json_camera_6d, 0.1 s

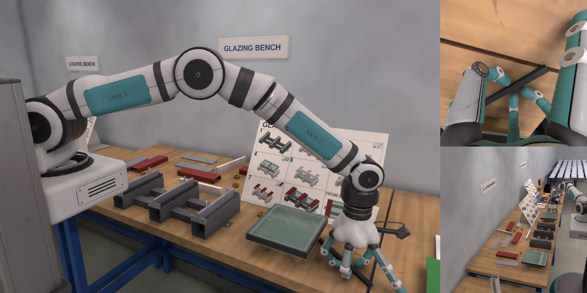R 313 297 749, 2 95 30, -95 11 -30, 26, tips 0 -21 132, 113 -37 129, 13 17 133, -12 17 133, -113 -37 129. Base. Camera 512, -2 -95 -30
{"arm": {"position": [0.313, 0.297, 0.749], "rotation": [0.321, 0.276, -0.906, -0.947, 0.111, -0.301], "gripper": 0.026, "thumb": [0.000, -0.021, 0.132], "index": [0.113, -0.037, 0.129], "middle": [0.013, 0.017, 0.133], "ring": [-0.012, 0.017, 0.133], "little": [-0.113, -0.037, 0.129]}, "base": [0.000, 0.000, 0.000]}

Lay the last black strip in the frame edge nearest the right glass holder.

{"arm": {"position": [0.313, 0.299, 0.749], "rotation": [0.321, 0.276, -0.906, -0.947, 0.111, -0.302], "gripper": 0.017, "thumb": [0.000, -0.016, 0.132], "index": [0.112, -0.036, 0.129], "middle": [0.010, 0.013, 0.133], "ring": [-0.009, 0.013, 0.133], "little": [-0.113, -0.036, 0.130]}, "base": [0.000, 0.000, 0.000]}
